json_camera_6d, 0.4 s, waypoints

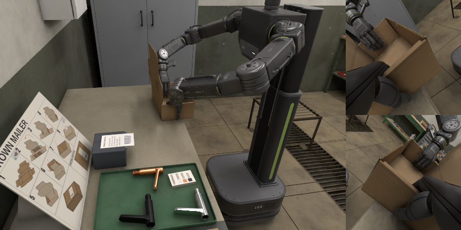R -38 -125 1338, -1 88 47, 20 46 -86, 26, tips 15 30 106, 18 70 109, 3 68 107, -12 67 103, -24 85 88. L 20 8 1142, 2 90 44, 23 43 -87, 5, tips 14 -30 105, 17 -47 104, 4 -48 104, -10 -49 102, -24 -46 92. Base. Camera 1398, 2 -86 -51
{"right": {"position": [-0.038, -0.125, 1.338], "rotation": [0.979, -0.085, 0.185, 0.203, 0.465, -0.862], "gripper": 0.026, "thumb": [0.015, 0.030, 0.106], "index": [0.018, 0.070, 0.109], "middle": [0.003, 0.068, 0.107], "ring": [-0.012, 0.067, 0.103], "little": [-0.024, 0.085, 0.088]}, "left": {"position": [0.020, 0.008, 1.142], "rotation": [0.974, -0.117, 0.195, 0.227, 0.428, -0.875], "gripper": 0.005, "thumb": [0.014, -0.030, 0.105], "index": [0.017, -0.047, 0.104], "middle": [0.004, -0.048, 0.104], "ring": [-0.010, -0.049, 0.102], "little": [-0.024, -0.046, 0.092]}, "base": [0.000, 0.000, 0.000]}

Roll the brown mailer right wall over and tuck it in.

{"right": {"position": [-0.040, -0.127, 1.335], "rotation": [0.980, -0.088, 0.180, 0.201, 0.468, -0.861], "gripper": 0.011, "thumb": [0.014, 0.041, 0.103], "index": [0.018, 0.071, 0.109], "middle": [0.003, 0.065, 0.107], "ring": [-0.012, 0.063, 0.103], "little": [-0.024, 0.086, 0.087]}, "left": {"position": [0.023, 0.021, 1.147], "rotation": [0.972, -0.153, 0.179, 0.228, 0.426, -0.876], "gripper": 0.000, "thumb": [0.014, -0.045, 0.099], "index": [0.017, -0.043, 0.103], "middle": [0.004, -0.046, 0.104], "ring": [-0.010, -0.049, 0.101], "little": [-0.023, -0.044, 0.092]}, "base": [0.000, 0.000, 0.000]}
